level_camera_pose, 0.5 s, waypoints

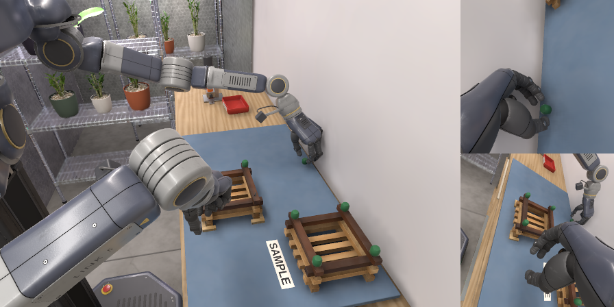R -64 399 357, 0 100 0, 17 0 98, 27, tips 15 26 125, 24 67 125, 7 68 125, -10 40 66, -22 39 60. L 221 541 736, 16 98 13, -64 0 77, 27, tips 15 -26 125, 24 -68 125, 7 -67 125, -10 -40 66, -21 -39 59. Base. Camera 586, -2 58 81, 100 3 0
R484600339500600500517500598027t500500500i500500500m500500500r500500500l500500500 L555635434516598513436500577027t500500500i500500500m500500500r500500500l500500500 B500500500

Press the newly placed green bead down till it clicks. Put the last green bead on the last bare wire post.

R484600339500600500517500598026 L555639434515598513436500577000t500489500i500510500m500509501
